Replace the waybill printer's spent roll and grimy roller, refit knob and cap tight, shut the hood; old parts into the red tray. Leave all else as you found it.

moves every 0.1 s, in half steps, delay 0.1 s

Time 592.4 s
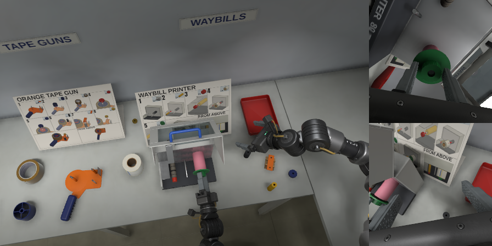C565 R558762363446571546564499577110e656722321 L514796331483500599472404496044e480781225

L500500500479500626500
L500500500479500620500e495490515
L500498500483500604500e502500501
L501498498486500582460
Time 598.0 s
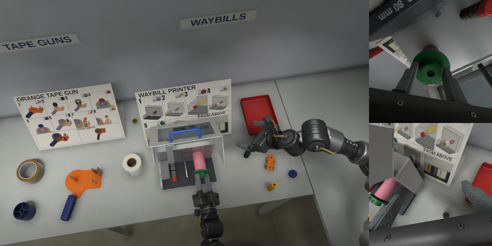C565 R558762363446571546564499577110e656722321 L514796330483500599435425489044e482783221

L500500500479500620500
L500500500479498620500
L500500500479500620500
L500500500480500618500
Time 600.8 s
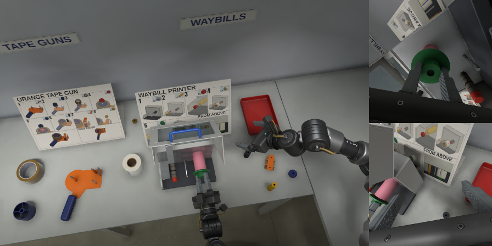C565 R558762363446571546564499577110e656722321 L514796330483500599436576489033e499789206

L502502494522500378500
L504502495522500376500
L504500495522500378500e536500483
L502500494520500382500e517500489
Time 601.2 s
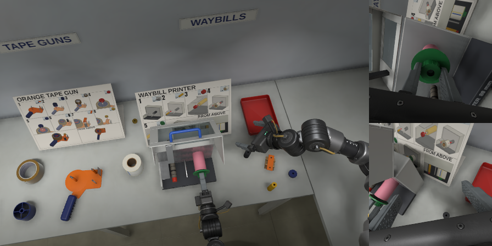C565 R558762363446571546564499577110e656722321 L514796330483500598515599503033e508789201

L501500498517502398500e501500498
L500500500516500419500
L500500500510500453500e504500499
hold
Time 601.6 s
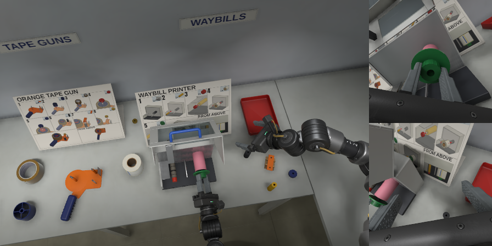C565 R558762363446571546564499577110e656722321 L514796329483500599573567513033e511789200

L500498500
hold
hold
R495502496495510507460 L499500496
R490506492488522515460 L501500490
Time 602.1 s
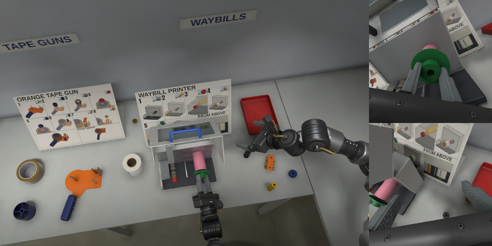C565 R558762363446571546564499577110e656722321 L514796329483500599575565513033e511789200

R481510487477538530460 L503500480
R474514483468554544470 L502500475
R470518477459566556500 L502502475500506506500
R470520477455572561500 L501502479500514519500
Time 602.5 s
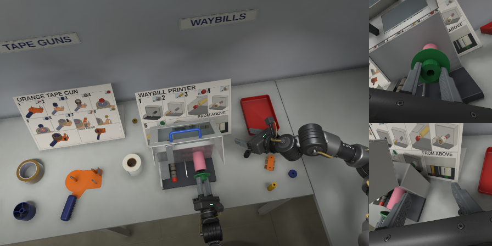C565 R555764361445567549579523557070e654727320 L515796326483500599574565513033e511790197

R470524477455574563500e483556481 L496506482499528538500
R468524476454576564500e475558481 L488508485499540557500
R465526473452576566500 L482512485499552574500
R466524471452574566500 L480514485500560585500
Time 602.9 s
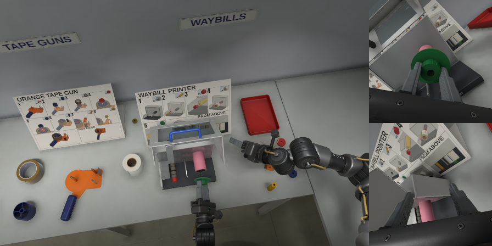C565 R549769356445560558573568500066e651738317 L514797322500499600558582501033e495791193

R464526468452574564500 L478516484502562590500
R464528464452576564500 L474518483506564593500e323430544
R462526463452576564500 L472520482509564590500e343416555
R459526460452576564500 L466522482511566591500e361406564
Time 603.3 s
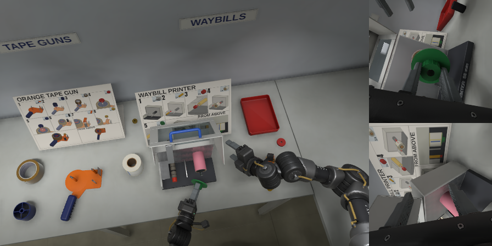C565 R541774350451557566522581446066e641753311 L510800319539509592498600491033e460783197

R456526457452578564500 L467522480511566589500e386402572
R455526454455578563500 L465522479510568586500e407400578
R450526455455578561500 L465522479511572584500
R447526458455578561500 L463522479511574582500
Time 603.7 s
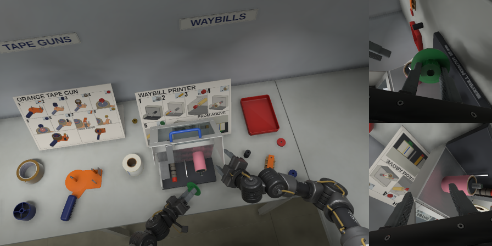C565 R532780341463561570454553429066e627765304 L504805315563535569440579513033e436764211

R442528461455578561500 L459520477512578581500
R441526469459574558500 L460520475511582578500
R447528481464562549500 L459518477508586573500
R460528494472548537500 L457518478507586570500
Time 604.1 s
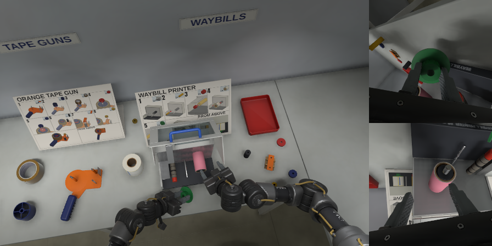C565 R521785333473569567409504459066e611767302 L496809310563567539426536557033e428745228

R475524504483530524500 L454516480508590568500e527408598
R487516508494514511500 L452516479507592564500e538416592
R494508504499504504500 L448514480506594561500e545424584
L447516481504590561500
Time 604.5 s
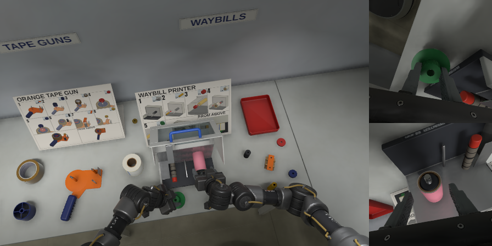C565 R515790334476573564403483483066e603768300 L487813306541590511465505593033e433728247

R500500500 L448520484504582554500
L457526489504568544500
L470530494502546530500
L484530498502526518500
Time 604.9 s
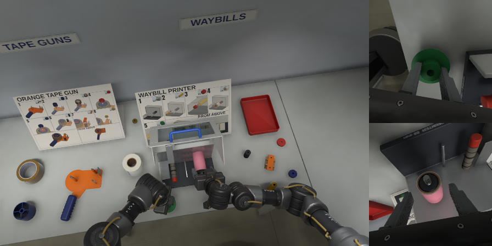C565 R514790334476573564403482484066e603768300 L477817302509600499521499598033e441719258

L492524499
L498516499
hold
L502502501500500500517
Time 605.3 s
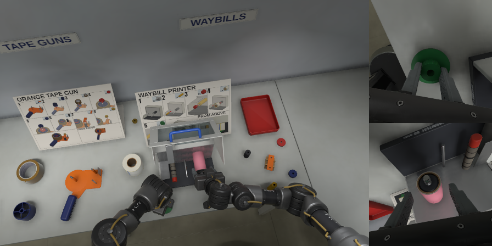C565 R514791334476573564403483484066e603768300 L475822302501600500532500595033e444721260

hold
hold
hold
L501500498
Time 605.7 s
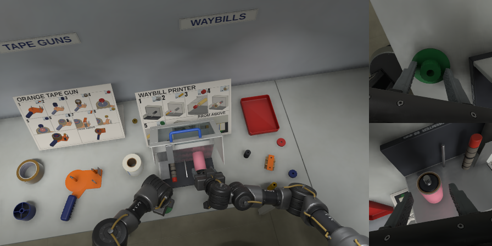C565 R514791334476573564403483484066e603768300 L475823302501600500532500595050e445721260

hold
hold
hold
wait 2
R499504504
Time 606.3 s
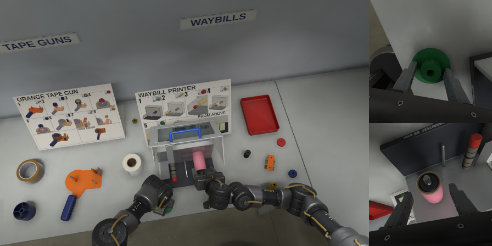C565 R514791334476573564403483484066e603768300 L475823302501600500532500595050e445721260

R497510509
R495522521
R492530529
R491532531
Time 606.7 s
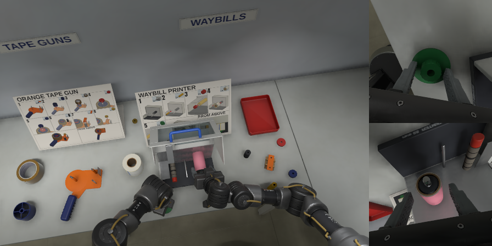C565 R514793336476573564403483484066e603768299 L475823302501600500532500595050e445721260

R491526526
R494518517
R497510509
hold
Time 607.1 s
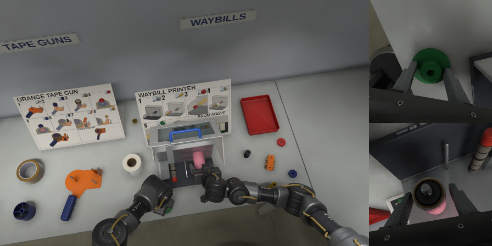C565 R512798341476573564403483484066e602768299 L475823302501600500532500595050e445721260

hold
hold
R500500500500500500497
hold
R500500500500500500497
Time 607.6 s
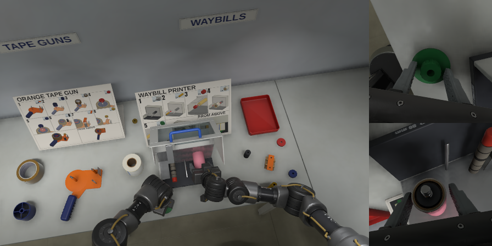C565 R512799342476573564403483484063e602768299 L475823302501600500532500595050e445721260

hold
R500500500500500500497
hold
R501500498500500500497
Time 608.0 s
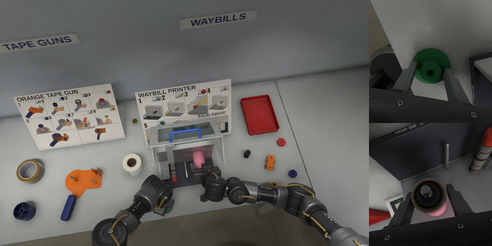C565 R512799342476573564403483484057e602768299 L475823302501600500532500595050e445721260

hold
R500500500500500500497
hold
R500500500500500500497
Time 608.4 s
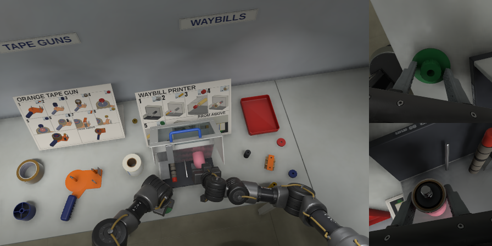C565 R512799342476573564403483484051e602768299 L475823302501600500532500595050e445721260

hold
R500498500500500500497
hold
R500500500500500500497
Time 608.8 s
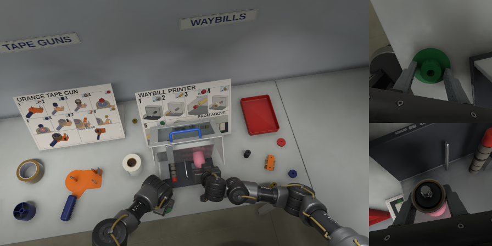C565 R512799342476573564403483483047e602768299 L475823302501600500532500595050e445721260

hold
R503500499500500500497
hold
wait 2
R501500496500500500497 L500488500
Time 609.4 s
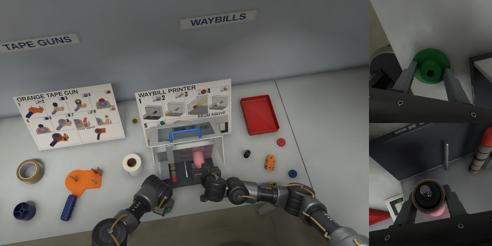C565 R512799342476573564403483483045e602768299 L475823302501600500532500595050e445721260

R503500492 L499474502500504500500
R505500480 L494452506505518498500
R507500467 L485434512511536498540
R509500450 L466424524523558500540
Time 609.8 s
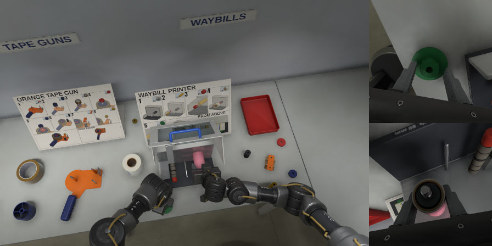C565 R512799341476573564403482483045e602768300 L474818303501600501536499593050e443717259

R512500441 L450426540533576503540e441430462
R512500436 L430442556541584510540
R512500436 L416456570544584520535
R512500436 L406474579550580528500
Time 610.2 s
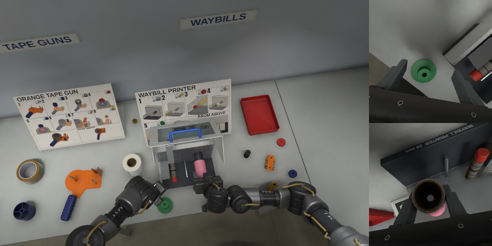C565 R514799331476573564403483484045e604767301 L464804311504598521576484563090e432705253

R512500436 L406484581552572533500
R512500443 L407492578551556535500
R510500453 L420492570546538531500
R518500472498500499497 L441492553537522521500e488522481
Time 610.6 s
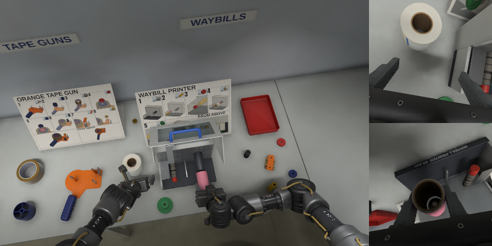C565 R516799319476573564403483483045e604766303 L446800327502586551599490513110e424705244

R532500492498500499497 L462496535525510513500
R554500515499502497500 L485498520515502505500
R576500531
R591500549499502497497
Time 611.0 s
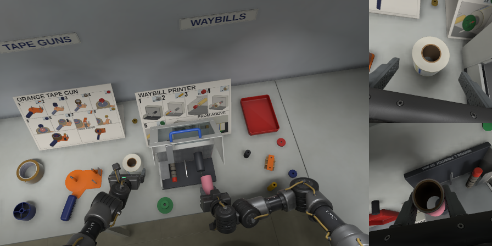C565 R522799316477573564403483484044e609765304 L437799335499575566600500502110e422708241

R595500561501502496500 L501500498500500500500
R592504570 L501500498
R587504579503502497500
R575506588501502496497 L500500500
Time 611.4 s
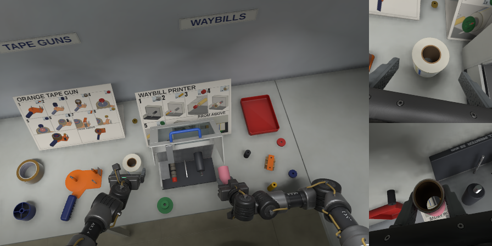C565 R541799328479574564402485485044e629766302 L437799335499574567600500502110e422708241

R564504597503500497500
R555506602503500497500
R549506608506500496500e488536445
R539510611e472522471
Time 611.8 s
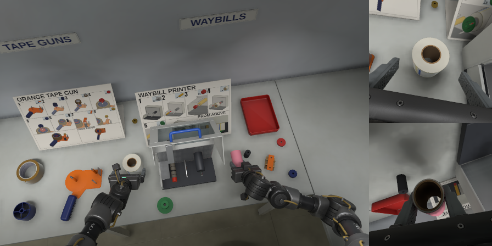C565 R555800347481574565402488485044e637775287 L437799335499574567600500502110e422708241

R534510616504498495500
R532512615
R532508615501498496500
R533508611501498496500
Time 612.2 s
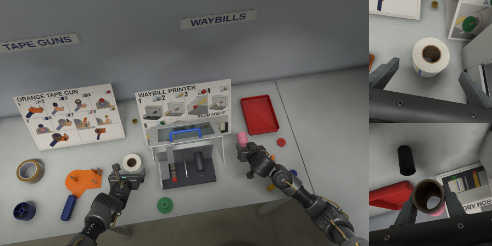C565 R563803370483573566402491484044e630778284 L437799335499574567600500502110e422708241

R538508609502498494500
R543510606500500494500
R550510605498500493500
R556510600498500495500
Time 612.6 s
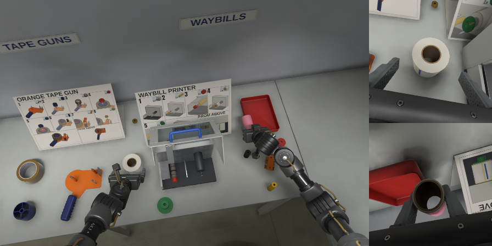C565 R571805392485573566402495483044e626773294 L437799335499574567600500502110e422708241

R562510596499498496500
R562514590501500496500
R558520584501500496500
R541530563501500496500
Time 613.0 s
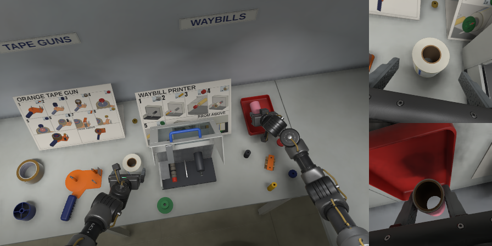C565 R584808412487574566402498483044e624763306 L437799335499574567600500502110e422708241

R526540545
R513544524
R503540510
R497528501
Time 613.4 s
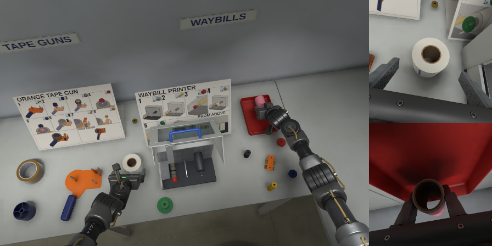C565 R591816422489574566401500483044e618753315 L437799335499574567600500502110e422708241

R496516499
hold
R498502499500500500512
hold
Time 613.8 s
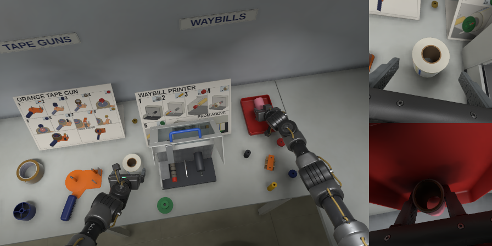C565 R591821422489574566401500483044e615752316 L437799335499574567600500502110e422708241

hold
hold
hold
hold
